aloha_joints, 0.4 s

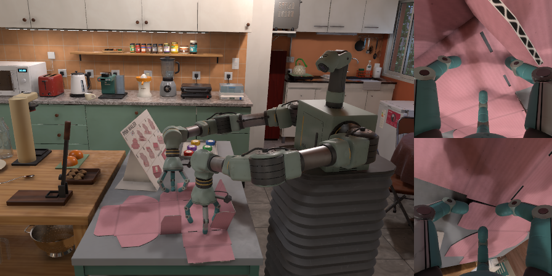R joints 74 32 -76 66 -113 91 96, 611 -169 18, 2 38 -92, 4 92 38, 46, tips 0 -34 135, 26 15 132, -26 15 132. L joints 89 21 -104 88 -117 90 128, 526 83 17, 0 0 -100, 4 100 0, 81, tips 0 49 147, 43 -23 146, -41 -23 146. Torso joints 391. Base. Camera 719 1150 693, -18 -93 -31, -98 18 2
[1.556, 0.371, -1.811, 1.537, -2.040, 1.574, 2.235, 0.57, 0.000, 0.049, 0.147, 0.043, -0.023, 0.146, -0.041, -0.023, 0.146, 1.285, 0.552, -1.324, 1.151, -1.976, 1.588, 1.669, 0.32, 0.000, -0.034, 0.135, 0.026, 0.015, 0.132, -0.026, 0.015, 0.132, 0.391, 0.000, 0.000, 0.000]

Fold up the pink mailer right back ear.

[1.537, 0.367, -1.820, 1.531, -2.053, 1.557, 2.246, 0.60, 0.000, 0.049, 0.147, 0.040, -0.028, 0.147, -0.046, -0.028, 0.147, 1.352, 0.528, -1.323, 1.184, -1.972, 1.643, 1.715, 0.29, 0.000, -0.026, 0.132, 0.026, 0.015, 0.132, -0.026, 0.015, 0.132, 0.390, 0.000, 0.000, 0.000]
